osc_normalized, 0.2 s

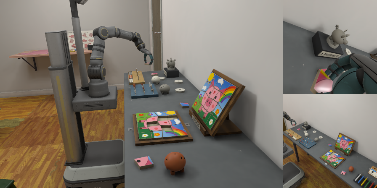R 432 221 88, 1 1 -100, 68 -74 0, 36, tips 14 14 105, 20 63 105, 5 63 105. Base. Camera 256 -1434 420, 6 94 -33, 100 -8 -5

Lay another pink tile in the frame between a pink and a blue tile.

[0.000, -0.007, 0.002, 0.000, 0.000, 0.000, 0.49, 0.000, 0.000, 0.000, 0.000, 0.000, 0.000, 0.000, 0.000, 0.000, 0.000, -0.243, 0.000]
